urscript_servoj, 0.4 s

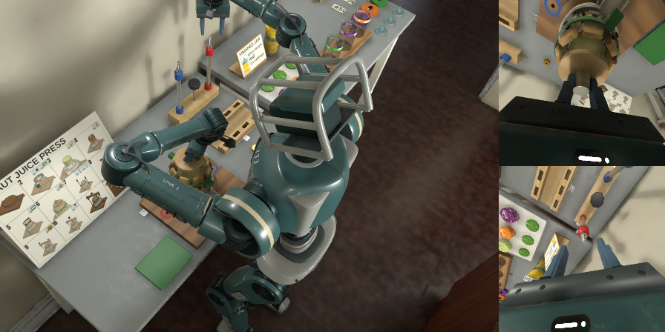R joints 107 31 -106 37 -76 97 -130, 612 -366 337, 0 -1 -100, 71 71 -1, 54. L joints 104 17 -102 122 -100 88 -55, 367 35 235, 33 12 -94, -34 94 0, 27. Torso joints 455. Base. Camera -175 659 1395, 26 -50 -82, -80 -59 11
servoj([1.8619, 0.5426, -1.8517, 0.6542, -1.3254, 1.6961, -2.2674]) # right
rq_move(130) # right
servoj([1.8081, 0.2946, -1.7787, 2.1339, -1.7519, 1.5361, -0.9527]) # left
rq_move(192) # left
set_torso([0.455])
set_base([0.000, 0.000, 0.0000])

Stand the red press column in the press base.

servoj([1.8591, 0.5417, -1.8519, 0.6526, -1.3257, 1.6932, -2.2639]) # right
servoj([1.8056, 0.2901, -1.7765, 2.1483, -1.7488, 1.5412, -0.9337]) # left
rq_move(213) # left
